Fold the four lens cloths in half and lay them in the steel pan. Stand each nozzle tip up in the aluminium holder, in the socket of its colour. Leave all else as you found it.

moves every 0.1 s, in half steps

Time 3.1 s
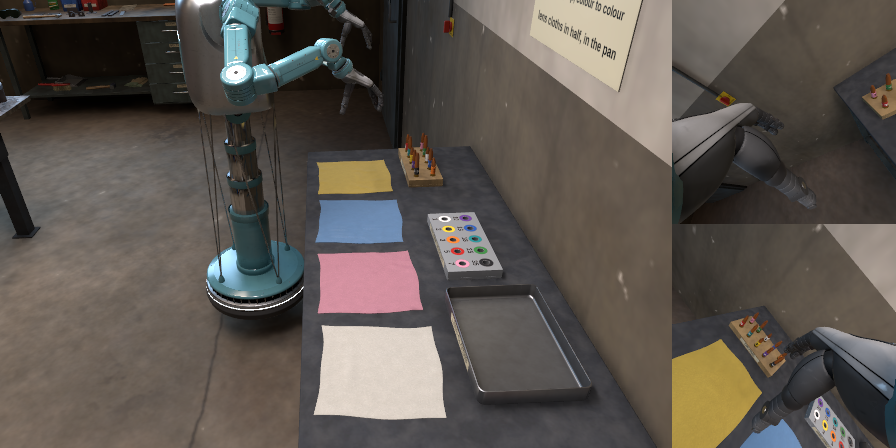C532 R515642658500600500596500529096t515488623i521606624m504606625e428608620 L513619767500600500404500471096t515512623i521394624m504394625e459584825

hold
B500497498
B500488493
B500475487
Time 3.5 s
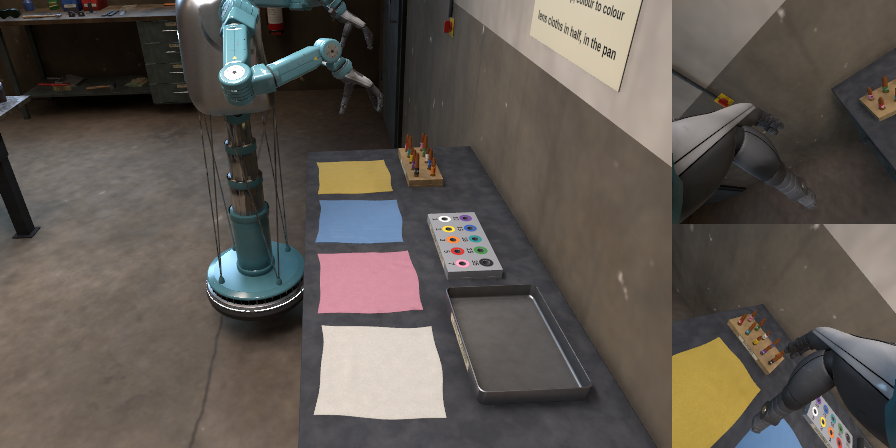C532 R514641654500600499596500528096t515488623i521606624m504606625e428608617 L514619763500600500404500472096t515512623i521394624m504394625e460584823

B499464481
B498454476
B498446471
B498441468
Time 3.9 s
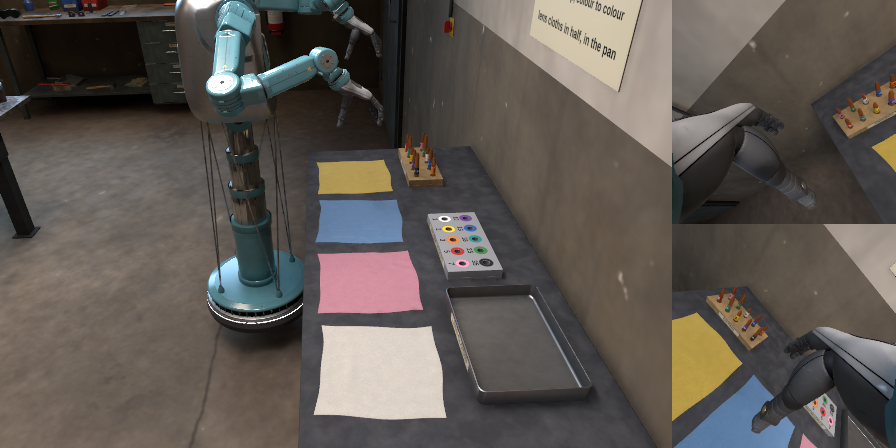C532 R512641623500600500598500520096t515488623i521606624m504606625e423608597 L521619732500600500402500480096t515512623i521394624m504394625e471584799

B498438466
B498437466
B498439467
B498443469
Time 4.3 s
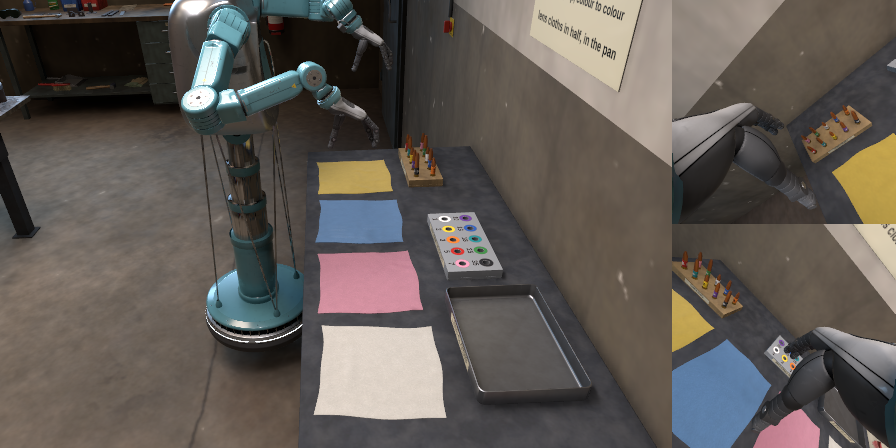C532 R506642584500600500600500510096t515488623i521606624m504606625e415609568 L526619691500600500400500490096t515512623i521394624m504394625e483584764

B498449473
B499458477
B499468482
B500479488
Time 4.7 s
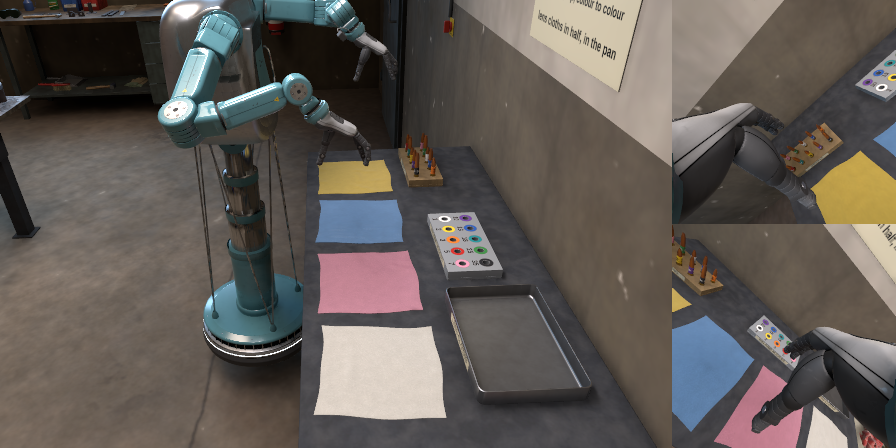C532 R499642560500600500600500503096t515488623i521606624m504606625e406609548 L526619666500600500400500497096t515512623i521394624m504394625e489584739

B500491495
hold
hold
hold
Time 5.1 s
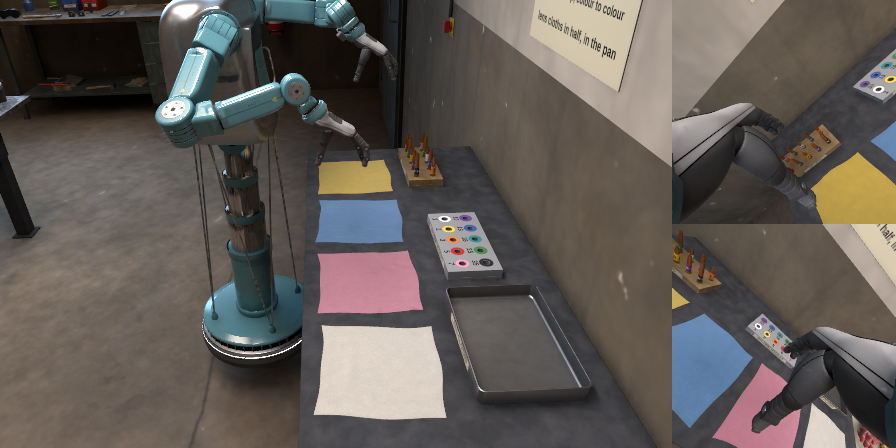C532 R499641560500600500600500503096t515488623i521606624m504606625e405609546 L526619665500600500400500497096t515512623i521394624m504394625e490584736

hold
hold
hold
hold
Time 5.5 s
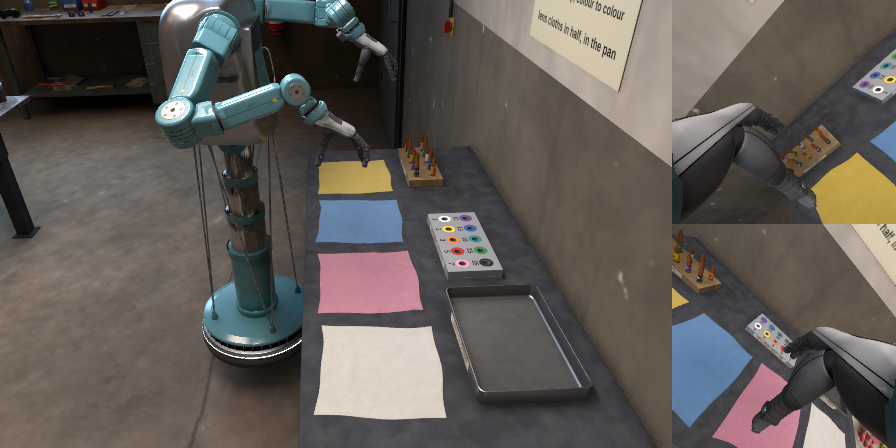C532 R499642560500600500600500503096t515488623i521606624m504606625e405608546 L526619665500600500400500497096t515512623i521394624m504394625e490584736

R500502500 L500502500
R500510500e503518504 L501510498e499526497
R500522500e503536508 L500522500e499550493
R500534500e503550508 L500534500e499566493
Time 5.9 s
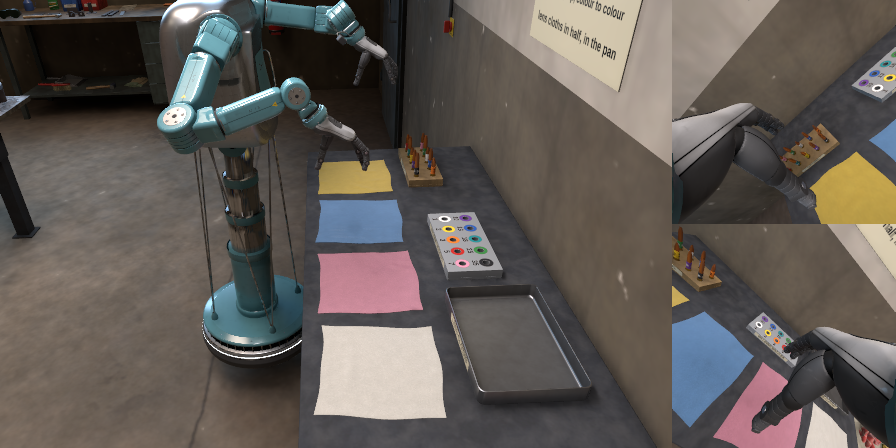C532 R499645560500600500600500503096t515488623i521606624m504606625e406612546 L527623665500600500400500497096t515512623i521394624m504394625e490589735

R500544500e503556508 L502544501e500572491
R500554500e502560510 L500554500e499580493
R500550500e503556508 L500552500e499572493
R500548500e503554508 L500548500e501566494
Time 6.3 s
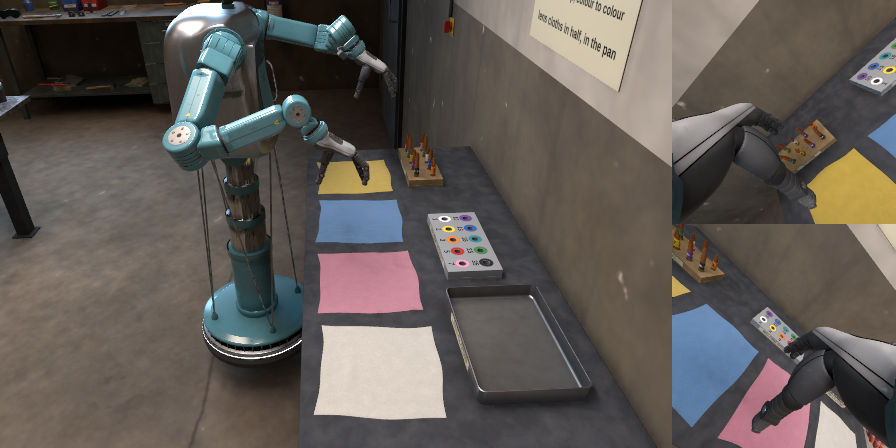C532 R499656560500600500600500503096t515488623i521606624m504606625e406624548 L527634665500600500400500497096t515512623i521394624m504394625e490605734

R500544500e504552506 L500544500e501562494
R500542500e504550506 L501544498e503560493
R500542500e505548504 L500544500e503560493
R500542500e505550504 L500542500e503560493
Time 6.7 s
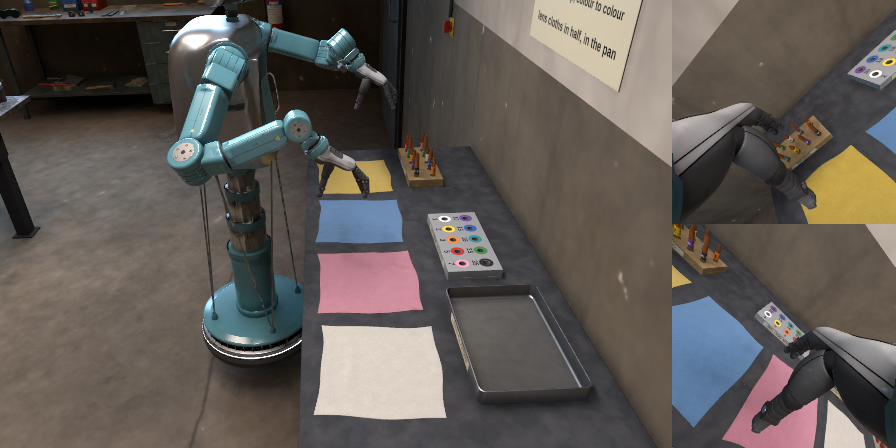C532 R499665560500600500600500503096t515488623i521606624m504606625e406636550 L527643665500600500400500497096t515512623i521394624m504394625e490618732

R500546500e504552506 L500544500e503562493
R500544500e504550506 L500544500e503562493
R500544500e504548506 L500544500e503560493
R500542500e504548506 L500542500e504560491
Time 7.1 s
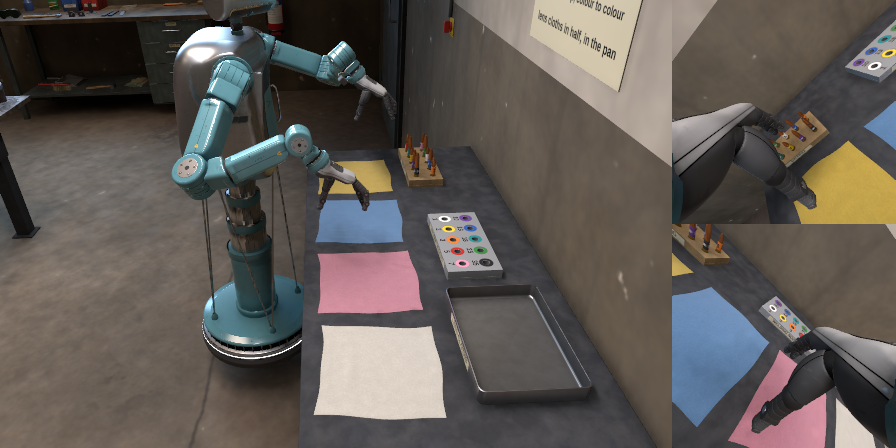C532 R499675560500600500600500503096t515488623i521606624m504606625e407646551 L527653665500600500400500497096t515512623i521394624m504394625e491631731

R500544500e504550506 L500544500e502564490
R500542500e504552506 L500544500e501566487
R500536500e506550507 L500536500e504560486
R500526500e507544503 L498526499e509544491
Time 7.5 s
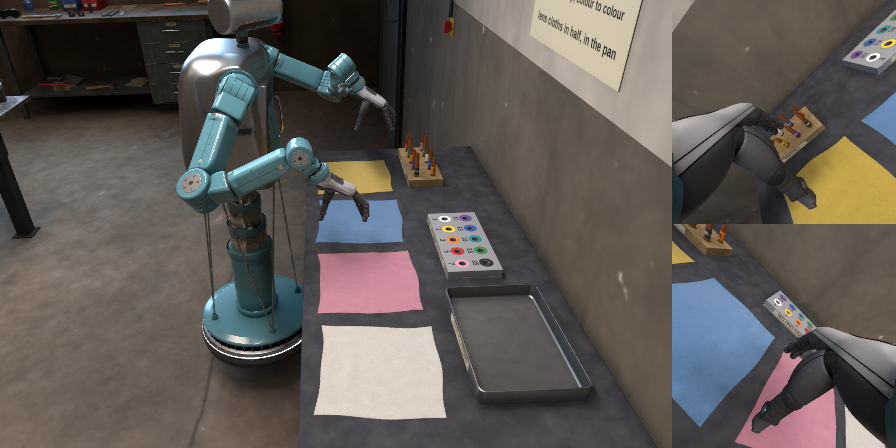C532 R499683560500600500600500503096t515488623i521606624m504606625e407657552 L527661665500600500400500497096t515512623i521394624m504394625e491645729

R500514500e505528503 Le508520497
hold
hold
hold
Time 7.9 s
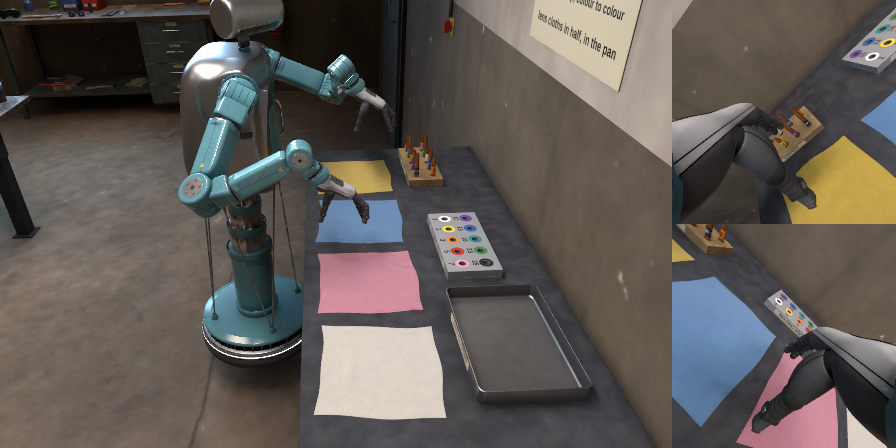C532 R499684560500600500600500503096t515488623i521606624m504606625e408661553 L526661665500600500400500497096t515512623i521394624m504394625e493647728

hold
hold
R507502523t500505501i500495501m500494500 L495510511t500495501i500505501m500506500e500500518
R516502545t500511501i500489501m500489500 L488518521t500489501i500511501m500511500e502496534
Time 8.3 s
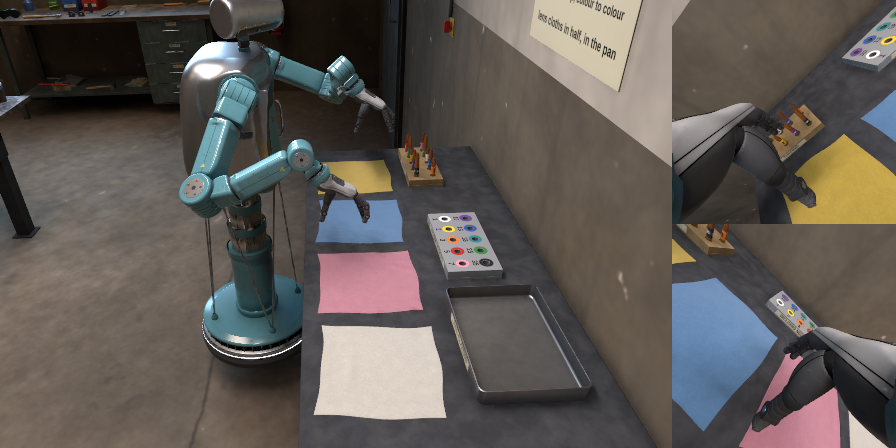C532 R500684563500600500600500503096t515491624i521602625m504603625e409661553 L526663666500600500400500497096t515509624i521398625m504397625e493647729

R522502557t500511501i500488501m500488500 L485520526t500489501i500512501m500512500e503494541
R522504557t500512500i500488500m500488500 L487520527t500488500i500512500m500512500e503492541
R522504557t500512500i500489500m500488500 L486522524t500488500i500511500m500512500e503490541
R522502557t500512500i500489500m500488500 L485522526t500488500i500511500m500512500e501488540
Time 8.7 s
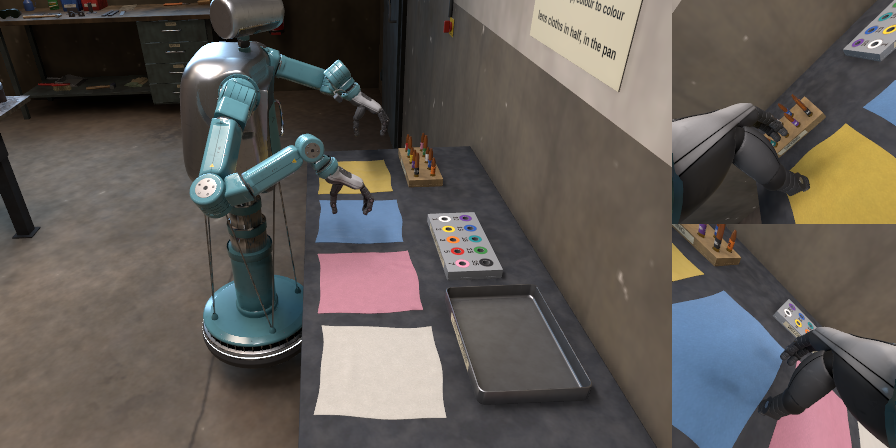C532 R505685575500600500600500503066t515506624i521586626m504587625e415660550 L523667672501600500400501497066t515494624i521414626m504413625e493646738

R522502561t500513500i500489500m500488500 L485522528t500487500i500511500m500512500e498488541
R523504564t500502500i500499500m500499500 L484524530t500498500i500501500m500501500e498488541
R525504565t501511499i500493499m500497499 L484524530t500489499i500507499m500503499e498488541
R528504568t500501500i500496500m500496500 L484524530t500499500i500504500m500504500e497486540
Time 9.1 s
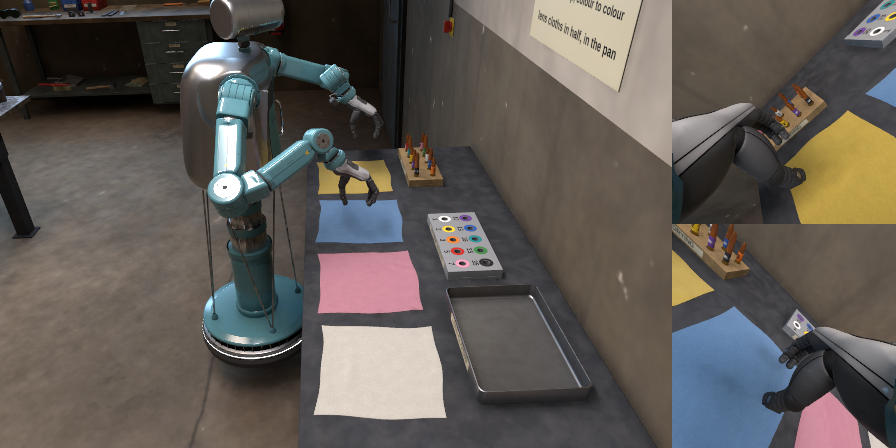C532 R510686588500600499600500503048t516516624i521578625m504581625e426659549 L519672678500600500400500497048t515484624i521422625m504419625e493643747

R527502570t500503500i500495500m500495500 L483524532t500497500i500505500m500505500e494484541
R524504571i500500501m500499500 L482526534t500501500i500500501m500501500e492486540
R514508573t500512498i500493499m500498499 L482526534t500488498i500507499m500502499e488496539
R505510573t500501500i500499500m500498500 L483526532t500499500i500501500m500502500
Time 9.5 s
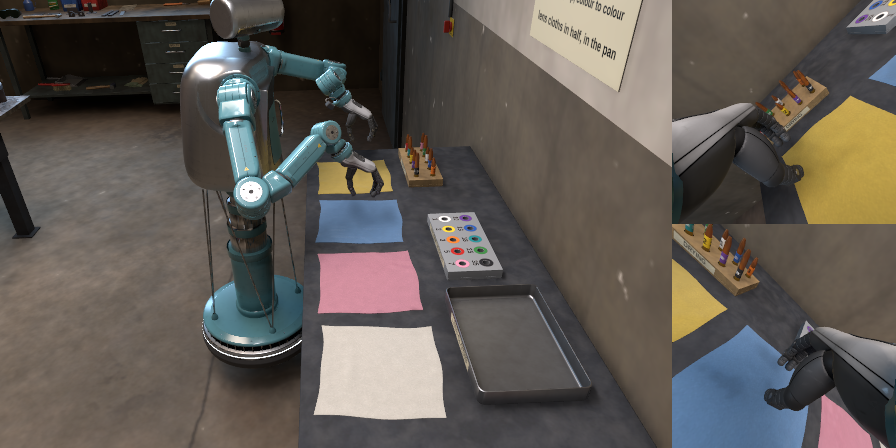C532 R515687604500600500600500503038t515522624i521573625m504577625e440665555 L516678685500600500400500497038t515478624i521427625m504423625e491641756

R496510575t500505499i500496499m500497500 L483526532t500495500i500504499m500503500
R491512575t500495501i500503500m500499501 L483528532t500505501i500497500m500501501
R490512573 L484528530
R491512571 L485528526t500503500
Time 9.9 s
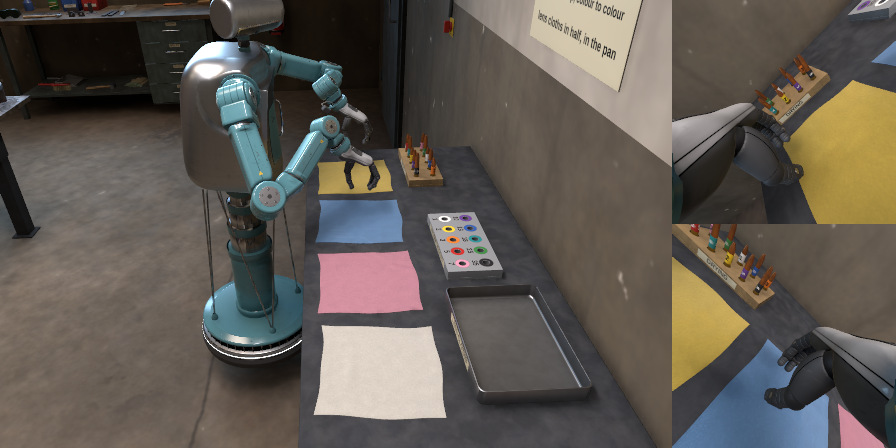C532 R513689620500600500600500503041t515519624i521575625m504575626e448673565 L512684692500600500400500497041t515481624i521425625m504425625e487644763

R489512570 L489532519
R490512568 L491538514
R490512564 L493538510
R492512560 L493536510
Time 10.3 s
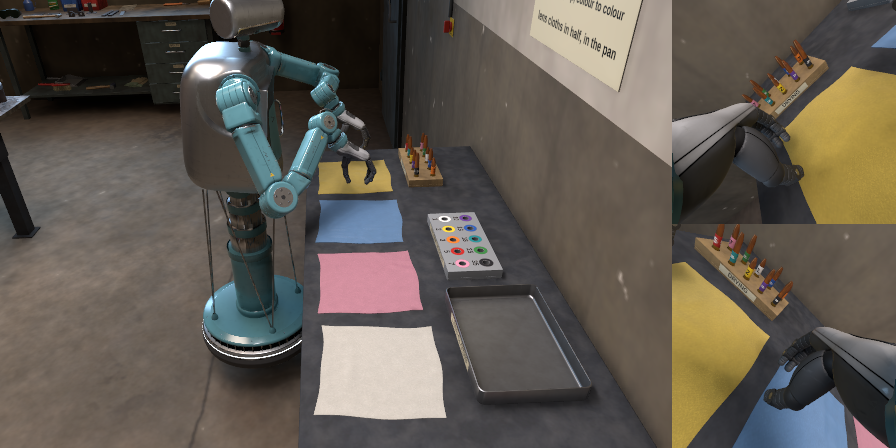C532 R511692634500600500600500503042t515518624i521575625m504575626e454679577 L510691695500600500400500497042t515481624i521425625m504425626e484648767

R492520556 L493534510e490508511
R494528550 L493534510
R495536544 L496532509
R495536539 L494530508
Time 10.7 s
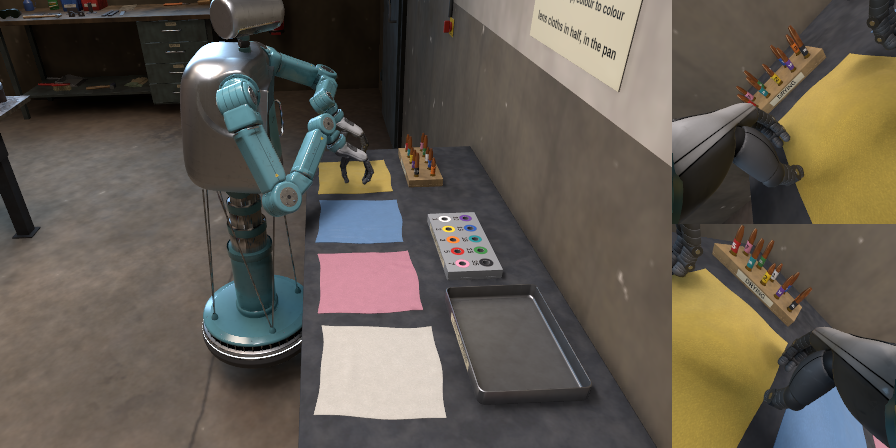C532 R510698644500600500600500503042t515518624i521575625m504575626e455683585 L509698697500600500400500497042t515481624i521425625m504425626e481650769

R498524523 L496518505
L497508501
hold
L500500500
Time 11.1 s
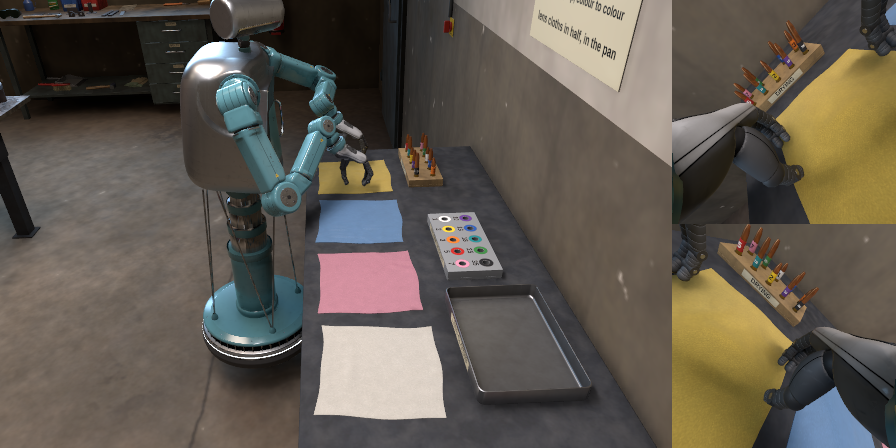C532 R510700646500600500600500503042t515518624i521575625m504575626e455684587 L508700697500600500400500497042t515481624i521425625m504425626e480651770

hold
R500506500 L500504500
R500512500 L500510500
R500514500 L500514500
R500514500 L500516500
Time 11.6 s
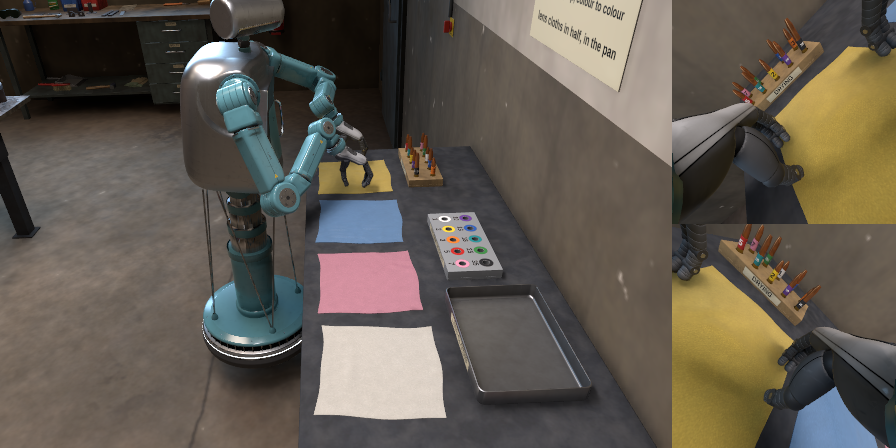C532 R510702646500600500600500503042t515518624i521575625m504575626e454684587 L508702697500600500400500497042t515481624i521425625m504425626e480652770

R500516500 L500516500
R500516500 L500516500
R500514500 L500514500
R500512500 L500512500
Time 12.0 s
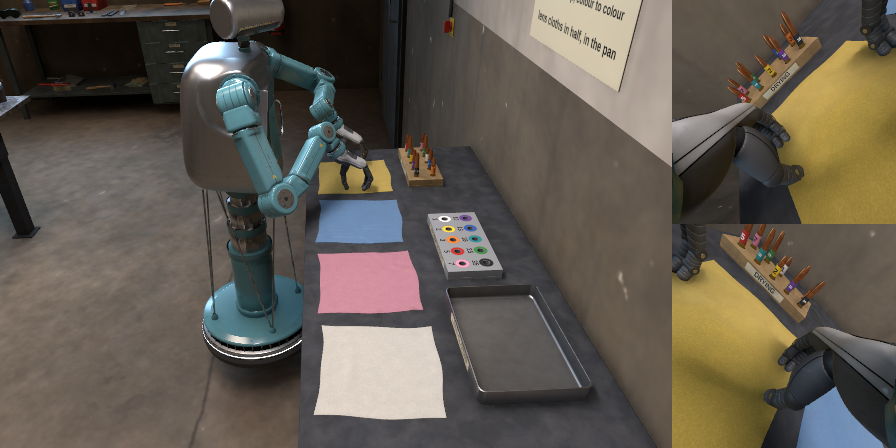C532 R510705646500600500600500503042t515518624i521575625m504575626e452685586 L509705697500600500400500497042t515481624i521425625m504425625e479654770

R500508500 L500508500
L498508499501498503500m500499500
hold
Rt500501500
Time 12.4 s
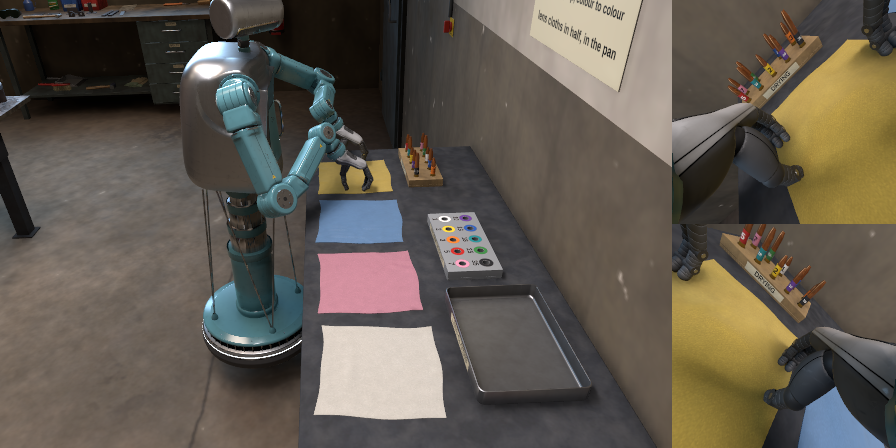C532 R510705646500600500600500503042t515518624i521575625m504575625e452685586 L509705697500600500400500496042t515482624i521425625m504425625e479654769

Rt500504500i500498500m500497500 Lt500497501i500502501m500501501
Rt500506500i500496500m500495500 Lt500495500i500504500m500504500
Ri500496500
Rt500502500i500496500m500499500 Lt501494500i500506500m500505500
Ri500496501 L497508501t501498500i500502500m500505500
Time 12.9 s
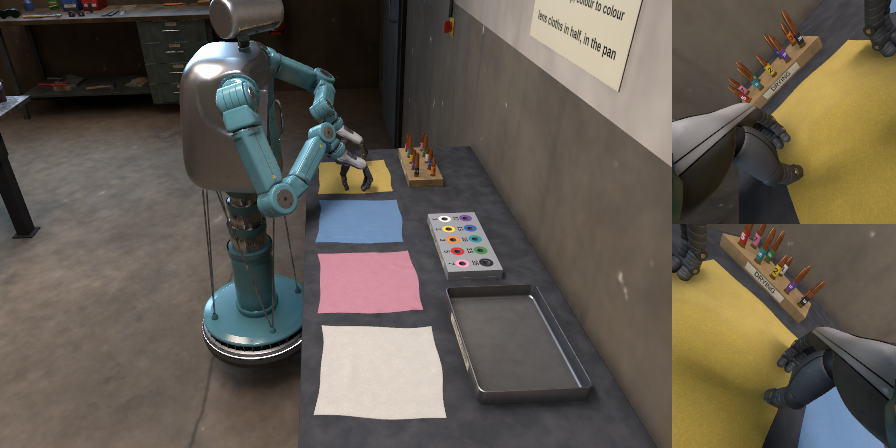C532 R510705646500600500600500503039t515519625i521571625m504574626e452685586 L509705697500600500400500496038t515480625i521426626m504429625e479654769

Ri500496500 Lt501499500i500501500m500504500
Ri500495500 L497508501m500505500
Ri500493500 Lm500505500
Ri500494500 Lm500505500
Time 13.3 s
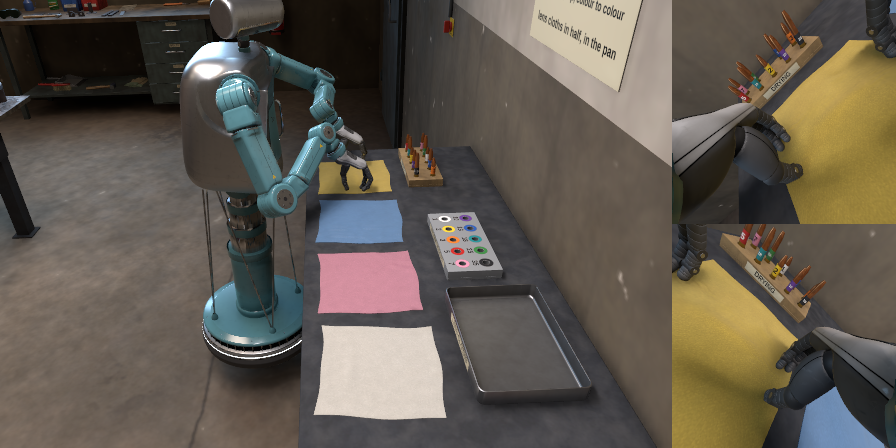C532 R510705646500600500600500503037t515518625i521567626m504574625e452685586 L509705697500600500400500496035t515479625i521426626m504432625e479654769

Ri500493500 Lt500494499i500504499m500502499
Rt500508499i500494498m500497500 Lt501482496i500511498m500505498
Rt501520495i499487495m500493498 Lt502471492i500517496m500509497
Rt502530491i499480492m500489497 Lt503471490i499518495m500509497
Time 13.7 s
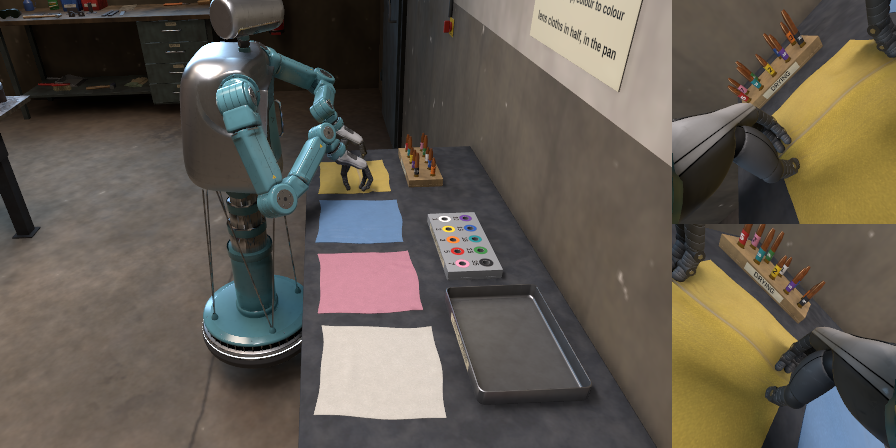C532 R510705646501600500600499503027t515524624i521561625m504571625e452685586 L509706697500600500400500496014t516465622i521434624m504437624e479654769

Rt503529490i499483493m500490497 Lt502481493i499515496m500508498
Rt502518493i500489496m500492498 Li500510497m500506499
Rt502515494i500489496m500495499 Li500510497m500505499
Rt502516494i500488496m500496499 Lt501489496i500512496m500505499
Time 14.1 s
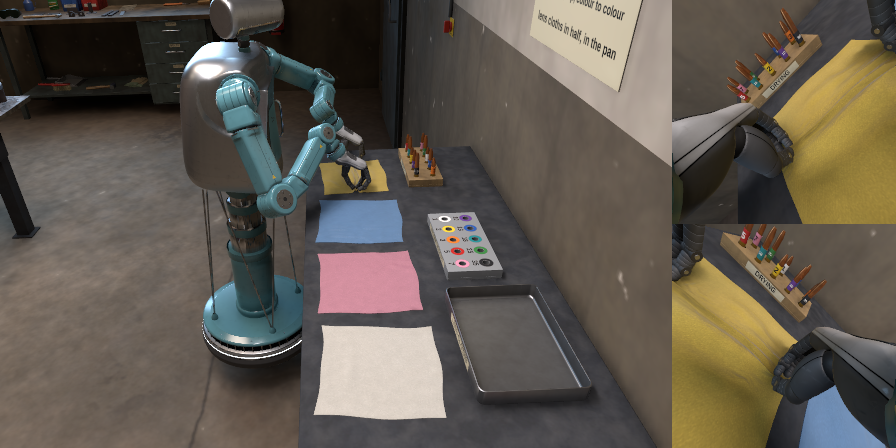C532 R510706646500600500600500503003t516539621i521552622m504561622e452685586 L509706697500600500400500496000t517455619i521441623m504445622e479654769

Rt502517493i499487495m500496499 Lt501488495i499513496m500506499
Rt502518493i498486495m500496500 Lt501487495
Rt502518493m500496500 Lt501486494i499515495m501506498
Rt503519492i498485494m500496500 Lt501485494m501506498
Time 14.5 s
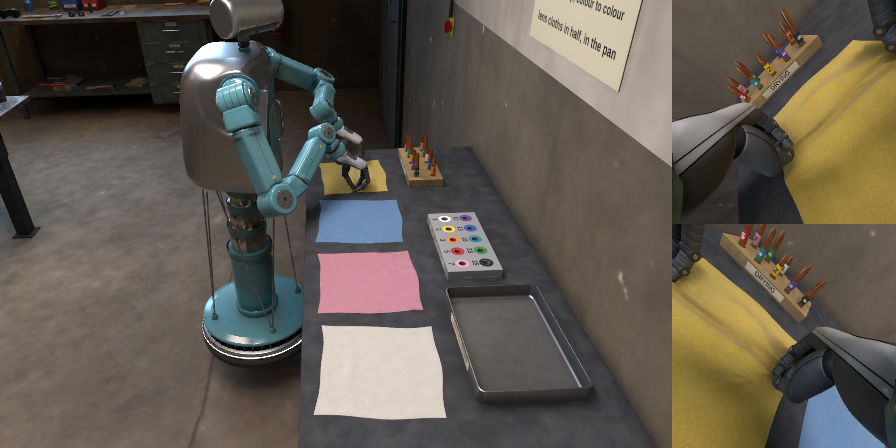C532 R510706646500600500600500503000t515540621i521551623m504557622e452685586 L508706697500600500400500496000t517455620i521441624m504447623e479654769

R500504500t504520491i499483493m500496499 L500504500t502484493i500516494
Rt504521491 Lm500506498
Ri502482492m500497499 L500504500t501483492i499517493m500507497
Rt505516493i501484492m500497499 Lt501483492
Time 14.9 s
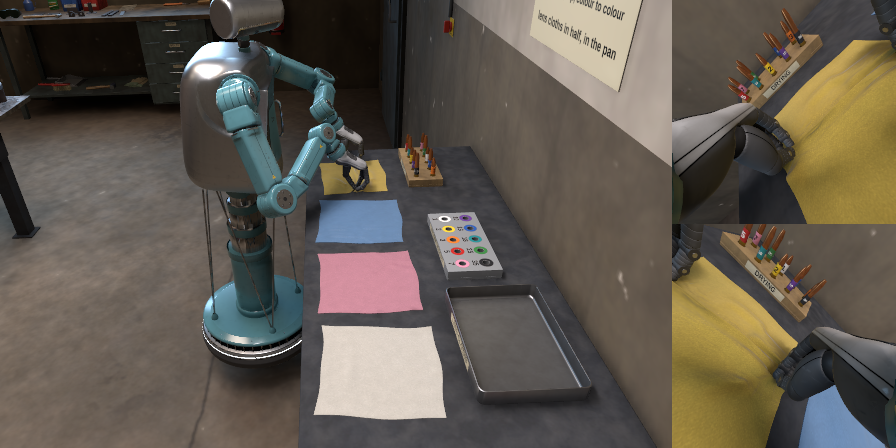C532 R510706646500600500600500503000t513546619i520549624m504554622e452685586 L509706697500600500400500496000t518455620i522442624m504449623e479654770

Rt505516493i500483492
R499500502m501496499
Rt506516493
Rt506517493i499483492
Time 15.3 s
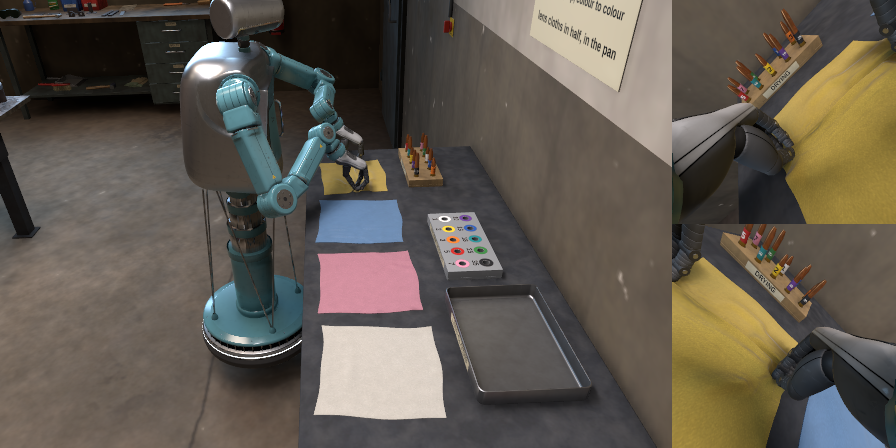C532 R510706646500600500600500503000t512545620i520548624m505554622e452685586 L509705697500600500400500496000t517455620i521442624m504449623e479654770

Rm500496499 L498502499
Rt506518492i499482492
Rt506519491i498482491m500495498
Ri498482491m500494498
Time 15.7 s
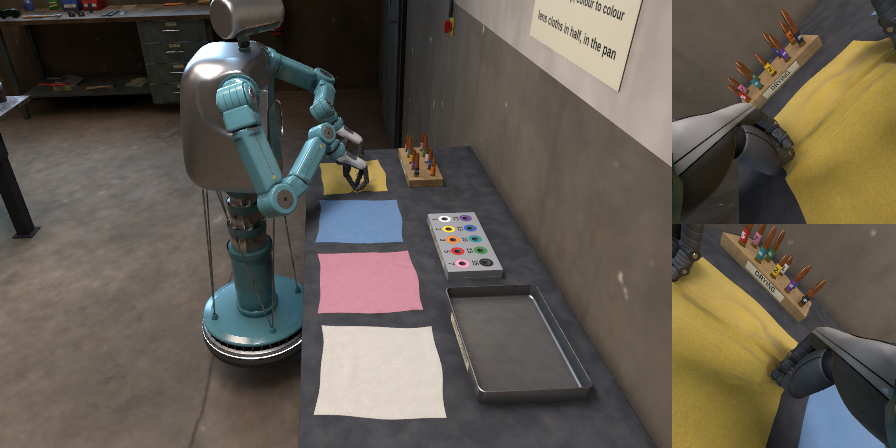C532 R510706646500600500600500503000t512546621i521547624m504553623e452685586 L508705697500600500400500496000t517454620i521441625m504449623e479654770

Ri498482491 Lt501483492
hold
Rt506520491
Ri498483491m501494497 Lt501482492i499518493m500506498
hold
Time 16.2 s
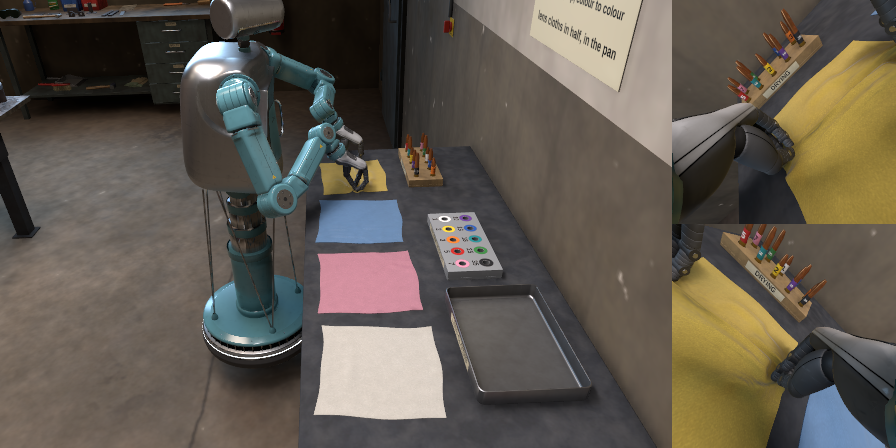C532 R510706646500600500600500503000t511547621i521544623m504553624e452685586 L508705697500600500400500496000t518454621i522441625m504450623e479654769

Rt507520491i498484491
Lt501481491i497519492m501507497
Rt507520490
R500496500m500492496 L500500500i498520492
R500490500 L501494503
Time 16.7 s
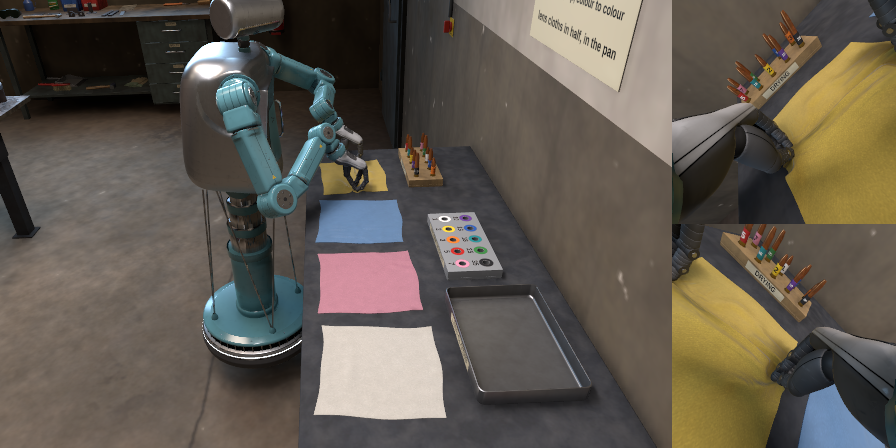C532 R510705646500600500600500503000t511547621i521544623m505554624e452685586 L508705697500600500400500496000t516454621i519441625m505451623e479654769

R502484501 L501486503
R500480500 L500478500t501480490m500506496
R500478500 L501476498i499520491m500506497e508484502
R500478500 L500478500
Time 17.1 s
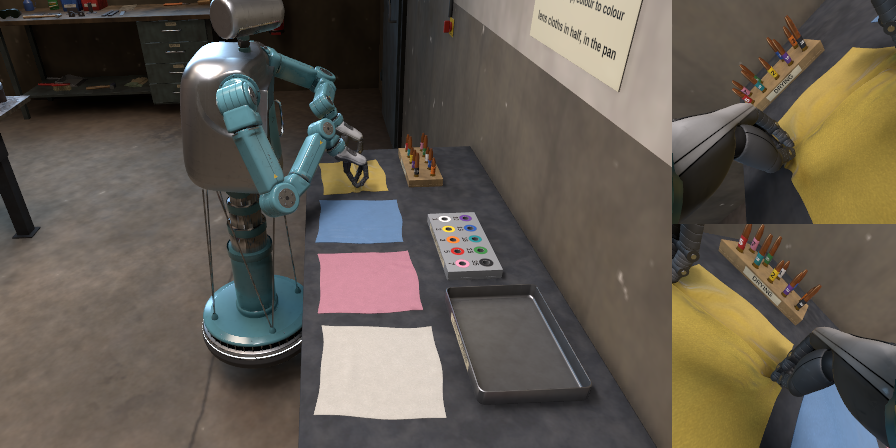C532 R510701646500600500600500503000t511547621i521544623m504554624e453684587 L509701697500600500400500496000t518454622i522442626m504452623e480652770

R500478500 L500480500
R500480500 L500482500i495518492
R500486500i498488493 L500484500m500504498
hold
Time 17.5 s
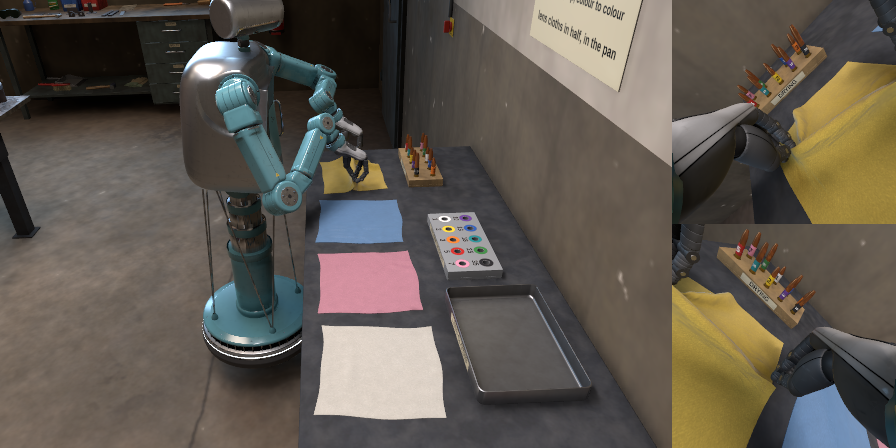C532 R510697646500600500600500503000t511547621i521544623m504554624e455684588 L508697697500600500400500496000t514447618i522444625m504453623e481650770

Rt506513495i499492496m500494498 Lt504488494i497518492
Rt504505498i500497498m500498499 Lt504487493i499517492
Rt502497501i499502501m500500501
Rt501493502i499505502m500501501 Li501518492m502506497
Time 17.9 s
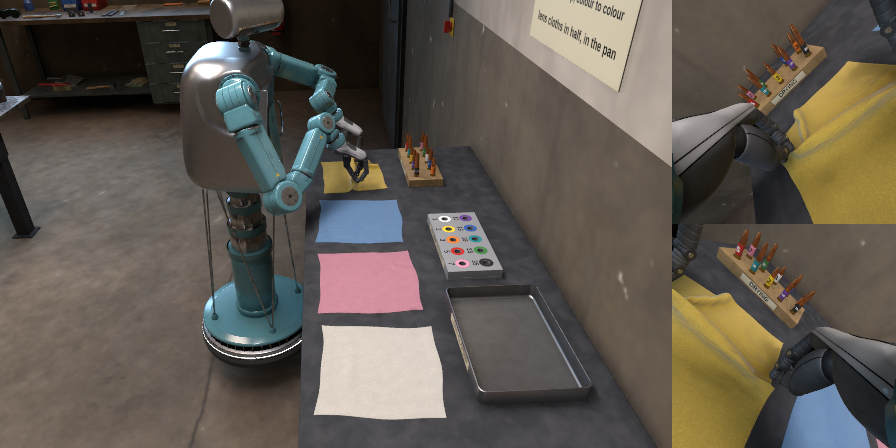C532 R510697646500600500600500503000t513547621i523545624m504554625e456684588 L508697697500600500400500496000t514446618i520446625m503453623e481650770

hold
Rt502495501 Lm502506497
hold
Rt502495501i501502501 Lt504488494i500517492m501506497
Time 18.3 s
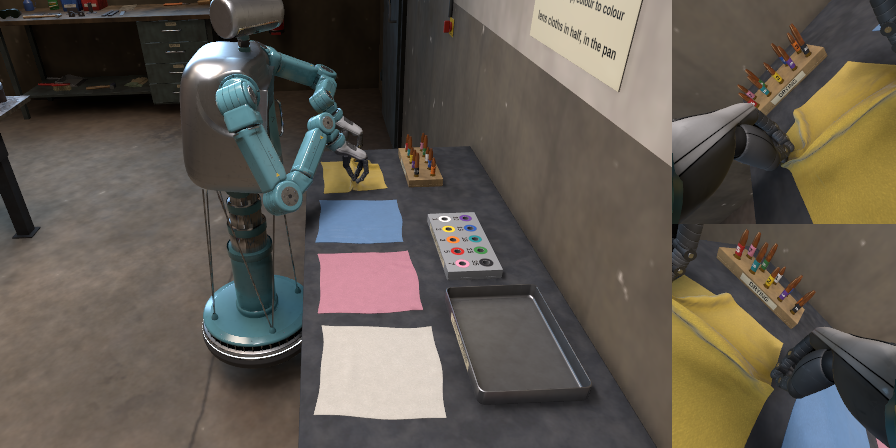C532 R510697646500600500600500503000t512544621i522547624m504555625e456684588 L508697697499600500400499496000t514447618i520445625m504453623e481650770

R501500503t502488503i502510503m500507501 Lt503501500i500506497m500495500
R500500504t501476503i501524503m500517501 Lt501524506i501488501m500477503
R499502506t501472501i500529501m500520500 Lt500541507i501475501m500467503
R498502508t501478500i500521499 Lt500541506i501477501m500470503
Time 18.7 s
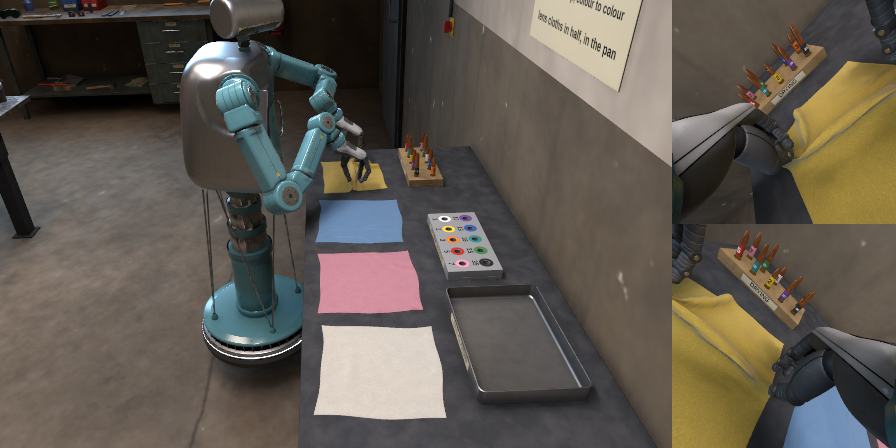C532 R510697647500600500600500503030t513523624i524567629m504569626e456684589 L508697697499600500400499496015t515464623i521435626m503434626e481650770

R498502508i498515497m500513499 Li500483500m501484499
R499502506 Li499493499m501494499
R499502506
R499502506i499502499
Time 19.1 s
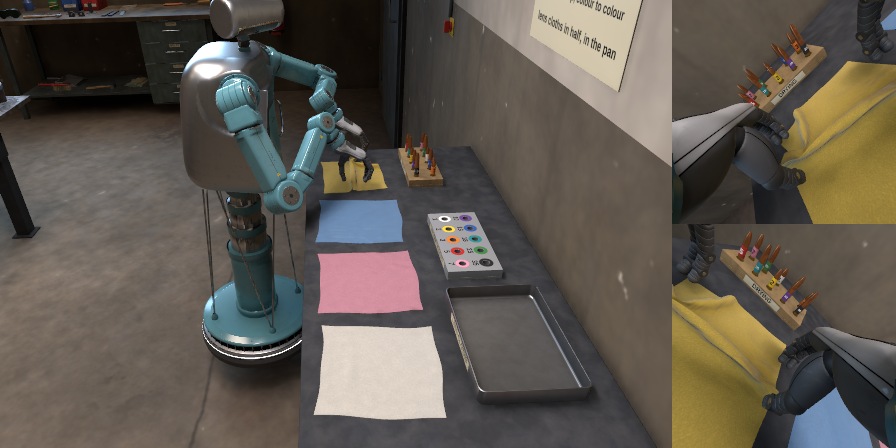C532 R510698649500600500600500503056t514511624i522582626m504582625e456684590 L508697697499600500400499496054t515488624i521418625m504418625e481650770

Rt501501501i499500499
hold
hold
R501504503 L498504499499502497500
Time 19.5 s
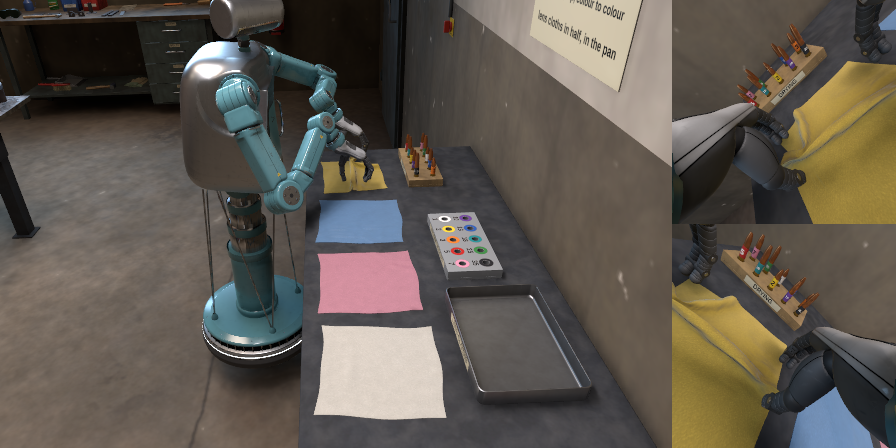C532 R510698649500600500600500503055t515512625i521582625m504582625e456684591 L508697697500600500400500496055t515488624i521418625m504418625e481650770

R503510504 L496506500501502494500
R503514504 L494508499501500494500
R503514504 L494510499499500493500
R501516503 L496514500499500493500
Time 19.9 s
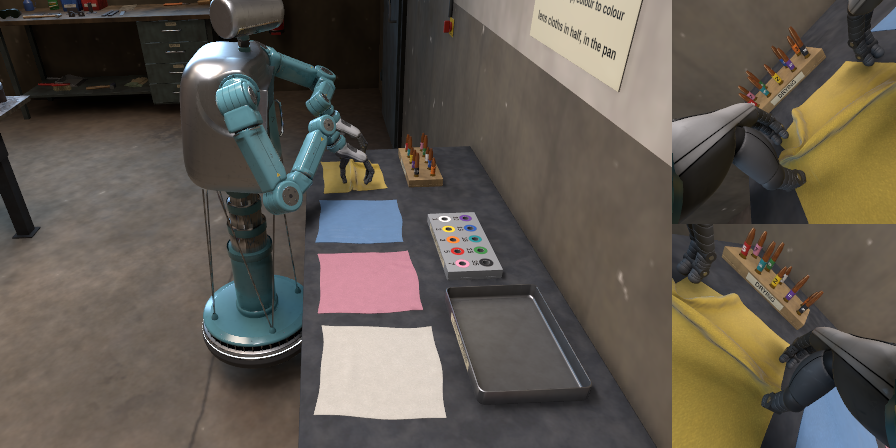C532 R510701650500600500600500503055t515512625i521582625m504582625e455685591 L507699697505600500400505497055t515488624i521418625m504418625e480652770

R499516502 L497516501501500494500
R500516500 L497520501
R500516500 L498520499
R500516500 L500520500
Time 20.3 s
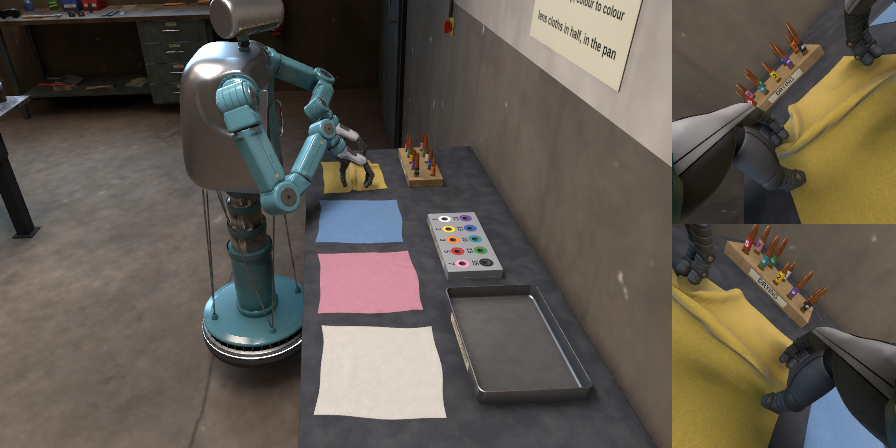C532 R510704650500600500600500503055t515512625i521582625m504582625e454685590 L507703697507600500400507497055t515488624i521418625m504418625e479654770

R500512500 L500518500
R500506500
L500504500
hold
Rm501499500 Lt501500500
Rt500502499i500497500m501497500 Lt501496500i500503500m500503500
